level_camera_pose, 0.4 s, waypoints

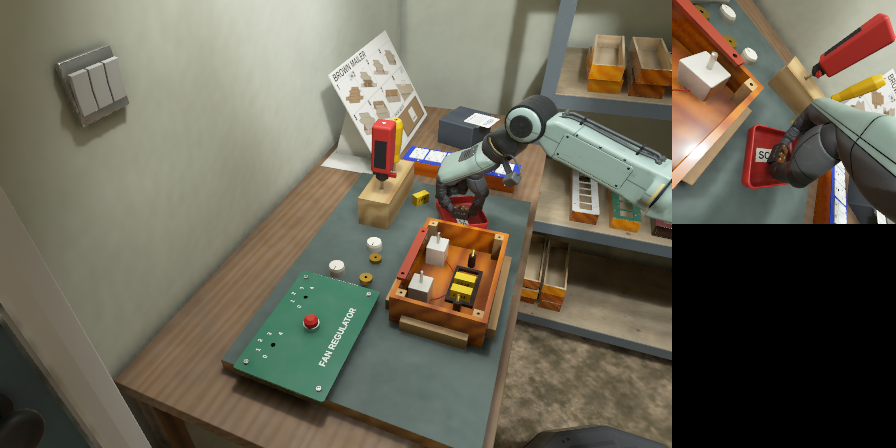R 242 592 834, 16 97 17, -90 7 44, 17, tips 19 30 149, 20 80 150, 8 54 75, -14 51 67. Base. Camera 649, -3 60 80, 100 6 0
R561648459516597517410507544017t500500500i500500500m500500500r500500500 B500500500

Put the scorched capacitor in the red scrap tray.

R560648459516597517410507544018t500499500i500501500m500499501r500499501
